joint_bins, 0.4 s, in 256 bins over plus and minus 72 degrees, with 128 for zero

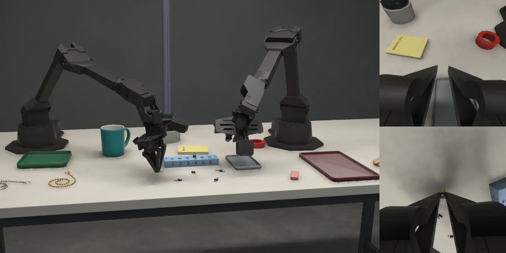R joints 51 41 66 5 64 -23, 402 -26 808, 4 17 -98, -95 31 1, 9. L joints 35 22 106 31 90 30, 242 210 844, -72 -12 -68, -12 99 -5, 17. Camera 1613 4 1227, -97 5 -24, 5 100 0

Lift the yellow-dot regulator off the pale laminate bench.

129 125 130 122 131 170 0 128 128 128 128 128 128 65
